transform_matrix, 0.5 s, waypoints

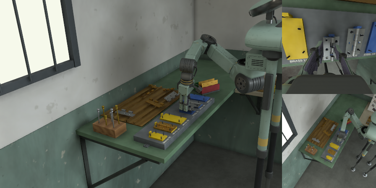R 506 169 74, 14 -17 -98, 0 -99 17, 34. Base. Camera -169 1510 768, 54 -75 -38, -83 -56 -6
matrix: 0.990 -0.005 0.139 0.506 0.020 -0.985 -0.171 0.169 0.138 0.172 -0.975 0.074; gripper: 0.034
base: 0.000 0.000 0.000

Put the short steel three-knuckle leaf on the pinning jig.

matrix: 0.989 -0.006 0.146 0.507 0.020 -0.984 -0.177 0.169 0.144 0.178 -0.973 0.060; gripper: 0.024
